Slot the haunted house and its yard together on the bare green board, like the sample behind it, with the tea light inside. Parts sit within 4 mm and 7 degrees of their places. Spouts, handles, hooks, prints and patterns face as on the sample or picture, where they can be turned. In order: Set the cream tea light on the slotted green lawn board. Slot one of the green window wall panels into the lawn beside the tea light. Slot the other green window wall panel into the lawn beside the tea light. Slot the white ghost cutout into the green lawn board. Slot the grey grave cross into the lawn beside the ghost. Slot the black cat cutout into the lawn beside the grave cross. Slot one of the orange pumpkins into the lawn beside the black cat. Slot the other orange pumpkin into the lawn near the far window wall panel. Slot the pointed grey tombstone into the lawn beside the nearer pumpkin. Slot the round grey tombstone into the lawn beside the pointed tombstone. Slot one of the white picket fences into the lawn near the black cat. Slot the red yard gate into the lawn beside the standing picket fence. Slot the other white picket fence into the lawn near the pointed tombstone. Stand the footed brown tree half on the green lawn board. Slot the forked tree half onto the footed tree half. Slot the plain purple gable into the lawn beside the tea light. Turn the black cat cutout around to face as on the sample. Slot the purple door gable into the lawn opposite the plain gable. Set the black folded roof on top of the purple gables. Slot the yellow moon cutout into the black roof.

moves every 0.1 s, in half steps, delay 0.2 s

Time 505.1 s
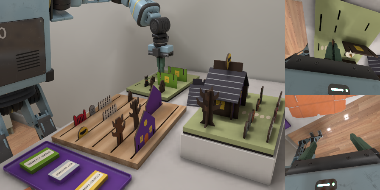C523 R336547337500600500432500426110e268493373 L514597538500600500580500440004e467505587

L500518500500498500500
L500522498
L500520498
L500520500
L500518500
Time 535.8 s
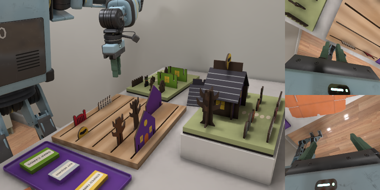C523 R336547337500600500432500426110e268493373 L466581486500600500466500406022e486515562

L458496425500576500500e526508396
L458498425500576500500e517508397
L458500425498578500500e509508398
L458504427500578502500
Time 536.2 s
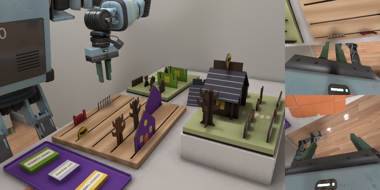C523 R336547337500600500432500426110e268493373 L457580469500600501419500441022e493518539

L460504425500576500500
L460508425500576500500
L458514427500578500500
L460522429498574502500
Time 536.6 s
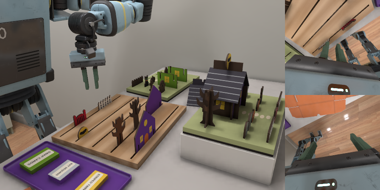C523 R336547337500600500432500426110e268493373 L448581453500600501400500496022e494520517

L468536444498558502500e479510435
L478546461500540500500
L490542481500522500500
L496532496
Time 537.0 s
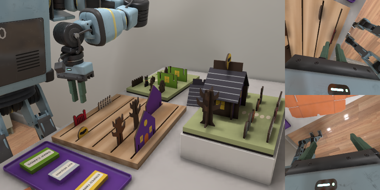C523 R336547337500600500432500426110e268493373 L440587439500600501410499544022e490522499

L502516500
hold
hold
hold
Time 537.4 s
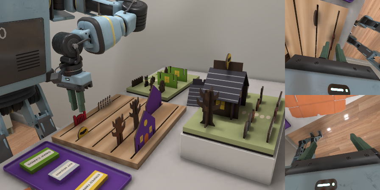C523 R336547337500600500432500426110e268493373 L439592438499600501413499550022e488526496

L500520502498500498500
L502540502
L502546502
L500538500
L500522500
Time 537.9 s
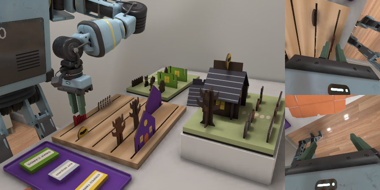C523 R336547337500600500432500426110e268493373 L439597438500600500413500549022e488528496

hold
hold
L500500500500500500478
hold
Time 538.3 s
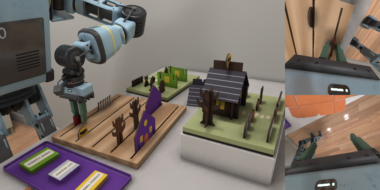C523 R336547337500600500432500426110e268493373 L439602438500600500413500549022e487531496

hold
L500500500
hold
hold
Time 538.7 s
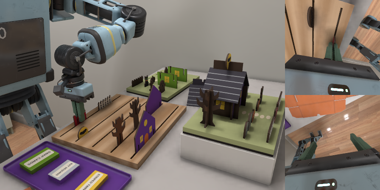C523 R336547337500600500432500426110e268493373 L439602438500600500413500549004e487531496

L500478500
L504456504500496500500
L515440524500478500500
L529436549500456500500e528464555
L540446571500440500500
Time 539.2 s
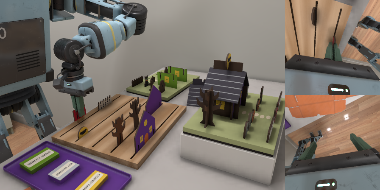C523 R336547337500600500432500426110e268493373 L440596439500600500411501546004e488529497

L547462582500432500500
L551474584500428500500
L551480586502426502500
L549484586502426502500
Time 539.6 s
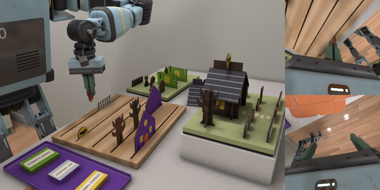C523 R336547337500600500432500426110e268493374 L448586452501600499400501508004e493523514

L549490586500426500500e489478616
L551492586500428498500e479474614
L551494586502428500500e471474616
L551496586502426500500
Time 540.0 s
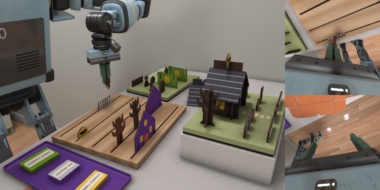C523 R336547337501600500432500426110e268493374 L460582474500600500415500447004e493519540

L551498586500426500500
L551500586500428500500
L551502586500428500500
L551504586500426500500
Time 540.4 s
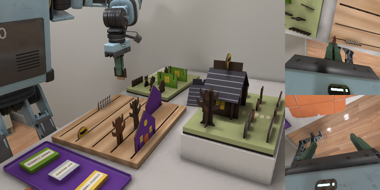C523 R336547337500600500432500426110e268493373 L472581492500600500457500410004e485513565

L551506586500426500500
L549510586500428500500
L549512586500428500500
L551514586500428498500e449484541
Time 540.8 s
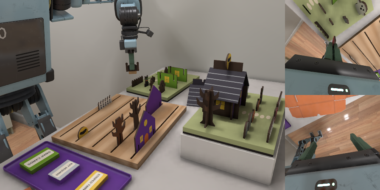C523 R336547337500600500432500426110e268493373 L483582511499600500512500401004e471506583

L549518584500428498500
L544524575500436500500
L537528565500446500500
L525532545500462500500
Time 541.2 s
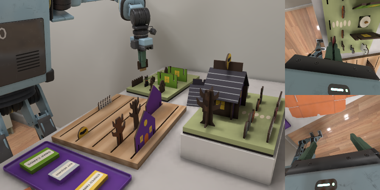C523 R336547337500600500432500426110e268493373 L494586530500600500563500422004e460502592

L515534526500478500500
L507530511
L502526502
L500520500502500500500
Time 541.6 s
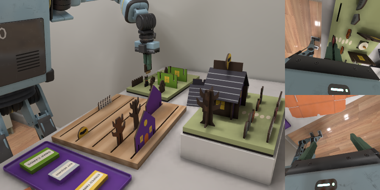C523 R336547337500600500432500426110e268493374 L499593538499600499580500440004e458501593

L500514500
L500508498500500500500
hold
hold
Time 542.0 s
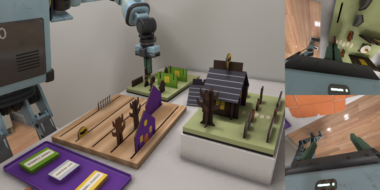C523 R336547337500600500432500426110e268493374 L499597539499600500580501440004e460502592

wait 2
L500508500
L500516500
L500520500
L500518500
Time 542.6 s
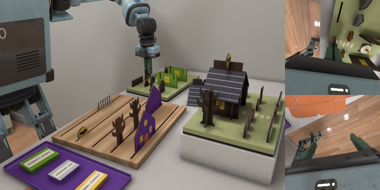C523 R336547337500600500432500426110e268493374 L499598538499600500580500440004e461502592

L500518500
L500518500
L502514500
hold
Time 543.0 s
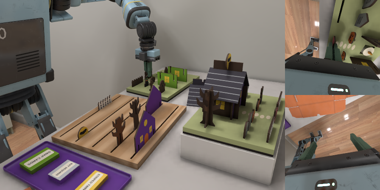C523 R336547337500600500432500426110e268493373 L499601538499600500580501440004e463503591

hold
hold
L500504500500500500514
L500502500
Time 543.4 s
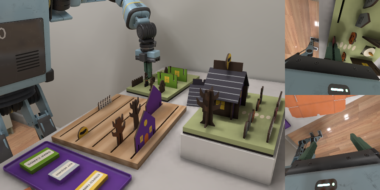C523 R335547337500600500432500426110e268493373 L499602538499600500580500440004e463503590

L502500500
L500496500
hold
hold
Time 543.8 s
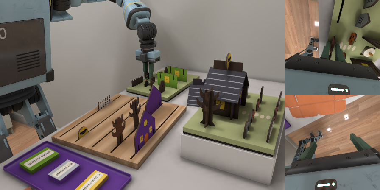C523 R336547337500600500432500426110e268493373 L499603538499600500580501440018e463503590

hold
L500478500
L498452498500504500500
L490432485500520500500
L481426468500538500504e480498514
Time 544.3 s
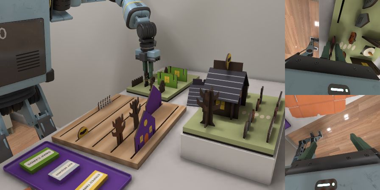C523 R336547337500600500432500426110e268493374 L499600538499600500580501440018e462503591

L471442451500558500500
L464464440500572500500
L461480437500576502500
L463484435500578502500
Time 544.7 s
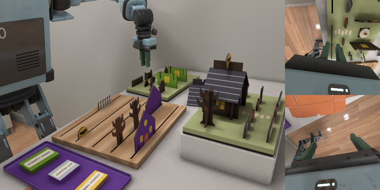C523 R336547337500600500432500426110e268493373 L495586532500600500561500421022e458501593

L463486435500578500500
L461490435500578500500
L461492437500578500500
L463494435500576500500
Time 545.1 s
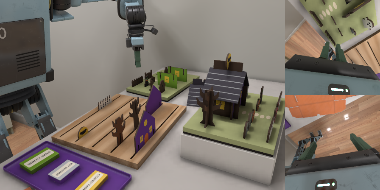C523 R336547337500600500432500426110e268493373 L486582518500600500505500400022e465503588

L463496435500576500500
L463498435500578500500
L461500437500578500500
L461500435500576500500e546520433
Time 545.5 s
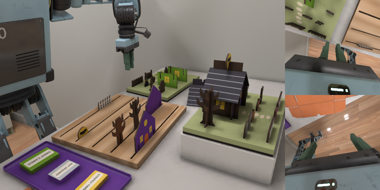C523 R336547337500600500432500426110e268493373 L478580504500600500448500414022e475508579

L461502435500576500500
L463504435500578500500
L461510437500578502500
L461512437500578500500
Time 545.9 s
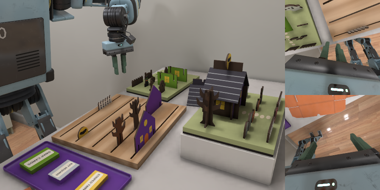C523 R336547337500600500432500426110e268493373 L469580490500600500409500458022e485513564

L461518437500576500500e528520413
L462526439500574500500e522518414
L471536451500560500500
L482546466500542500500
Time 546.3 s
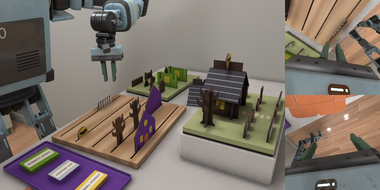C523 R336547337500600500432500426110e268493373 L461583476500600500401500517022e492519546

L490544485500520500500
L496534496
L500518500
hold
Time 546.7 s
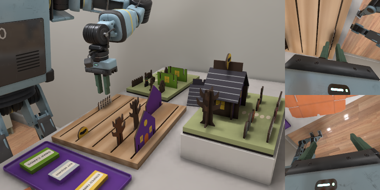C523 R336547337500600500432500426110e268493374 L456592468500600501413500548022e493524534

L500500500500500500500
hold
L500504500
L500516500
L500530500498502500500
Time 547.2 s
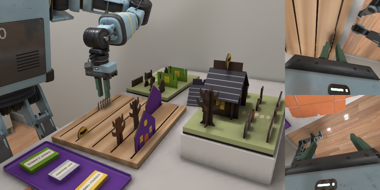C523 R336547337500600500432500426110e268493374 L456594468500600500412500548022e493525534

L500534500
L500530500
L500518500
L500506500
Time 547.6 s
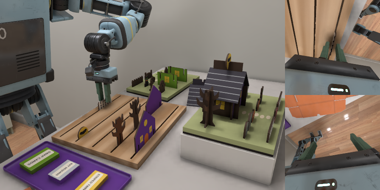C523 R336547337500600500432500426110e268493373 L456600468500600500413500549022e492528534

hold
L500500500500500500478
hold
hold
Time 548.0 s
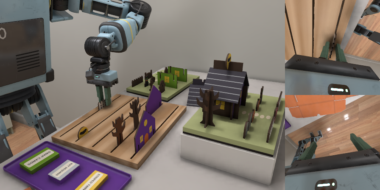C523 R336547337500600500432500426110e268493374 L456602468500600500413500549022e492529534

hold
hold
hold
L502476502500498500500
L505454509500492500500
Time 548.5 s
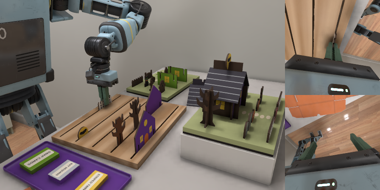C523 R336547337500600500432500426110e268493374 L456602468500600500413500549004e492529534

L521444532500468502500
L538446561502442502500
L548454576500428500500e481454598
L549464580500422500500
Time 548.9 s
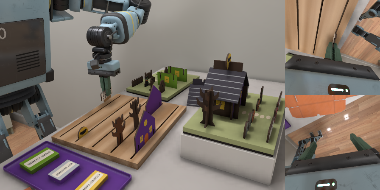C523 R336547336500600500432500426110e268493374 L459592473500600500406500533004e492525539

L549474580500422500500
L549478580502422500500
L549482580502422500500
L551484580500422500500
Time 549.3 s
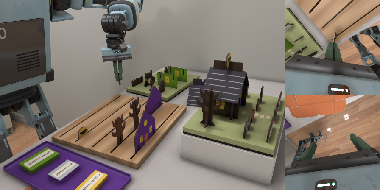C523 R336547337500600500432500426110e268493374 L470585490500600500403500475004e486516562

L551488580500422500500
L551490580500422500500
L551492580500424498500
L549492580502424498500
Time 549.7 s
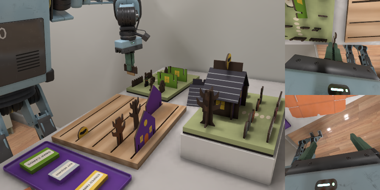C523 R336547337500600500432500426110e268493374 L481582508500600500435500424004e474508580

L549496580502422500500e451484541
L549500580500422500500
L551502580500422500500
L549506582500422500500
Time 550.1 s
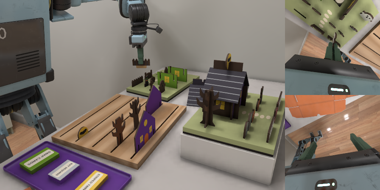C523 R336547337500600500432500426110e268493374 L493580525500600500489500401004e462502591

L549510580500424498500
L549516580500424498500
L546526574500428500500e491504505
L541536565500436500500
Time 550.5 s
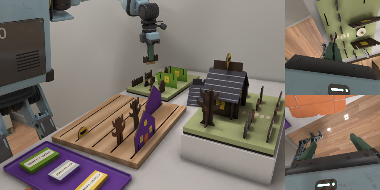C523 R336547337500600500432500426110e268493373 L504582543500600500547500412004e455499595

L529540544500456500500
L517542526500476500500
L507538511500490498500
L502530502
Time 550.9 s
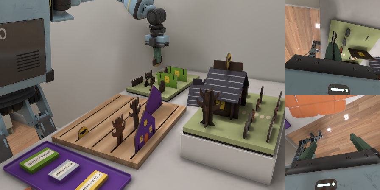C523 R336547337500600500432500426110e268493374 L511590555499600500579501438004e455500595

L500522500
L498516500
hold
L500502498
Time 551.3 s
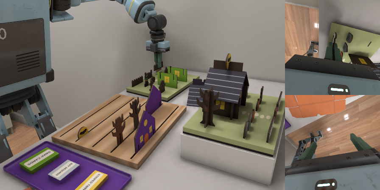C523 R336547337500600500432500426110e268493374 L512597556500600500580500441004e458501594

hold
L500500500
hold
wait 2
L500508500
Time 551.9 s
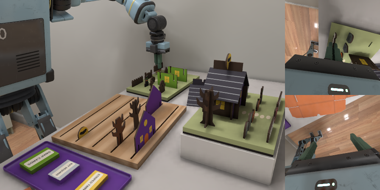C523 R336547337500600500432500426110e268493374 L512597556500600500580500440004e458501594

L500516500500500502500
L500520500
L500520500
L500520500
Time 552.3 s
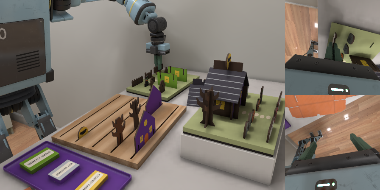C523 R336547337500600500432500426110e268493374 L512599556499600500580501440004e459502593

L500520500
L500516502
hold
hold
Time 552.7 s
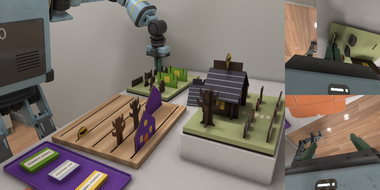C523 R336547337500600500432500426110e268493374 L512602556499600500580500440004e461503592

L500506502502500500514
L500502502
hold
hold
hold
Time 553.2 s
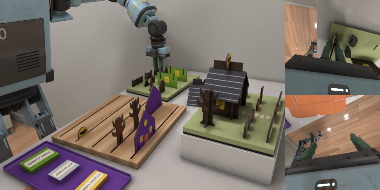C523 R336547337500600500432500426110e268494373 L512603556499600500580501440018e461503592

hold
L502500500
hold
hold
hold
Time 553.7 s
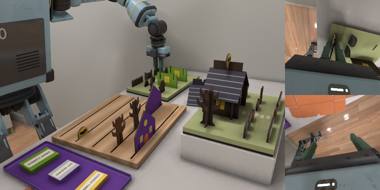C523 R336547337500600500432500426110e268493374 L512603556499600500580501440018e461503592

L500476500
L499452494
L493436471
L490432445500498500509e489500507
L487440420
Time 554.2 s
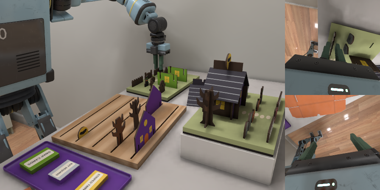C523 R336547337500600500432500426110e268493374 L512597556499600500580501440018e459501593

L482454405500496502500
L481464397
L480470393500498500500
L480472391500498500500
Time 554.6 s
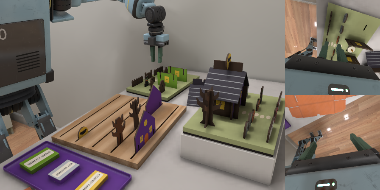C523 R336547337500600500432500426110e268494374 L509584540499600500581501442027e460502592

L480474393498496500500
L480476393
L480478391500498500500e560516434
L480480391500496500500
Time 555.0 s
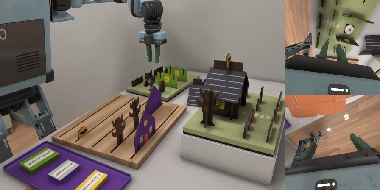C523 R336547337500600500432500426110e268494374 L504578516499600500583501444027e471506583

L482480391
L480486391500498502500
L480484391500498500500
L480484391500496500500e541506402
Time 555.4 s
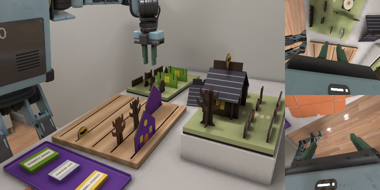C523 R336547337500600500432500426110e268493373 L500573495500600500584500445027e484510567

L480486391e533502399
L478488391498498500500e526504396
L478492391498498500500e518506395
L480496391500496500500e512506393
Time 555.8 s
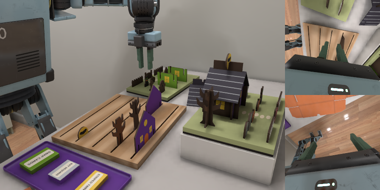C523 R336547337500600500432500426110e268493373 L495570468499600501585501447027e493512545

L480496391e504504392
L480504393500498500500e496506393
L481508395498498498500e487506398
L485526418498498498500
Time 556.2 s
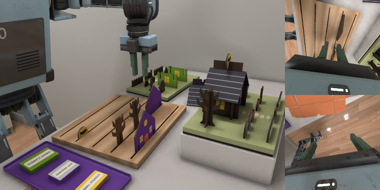C523 R336547337500600500432500426110e268493373 L491568447499600501586501449027e496513521

L490538447
L495542475
L499532494
L502518502
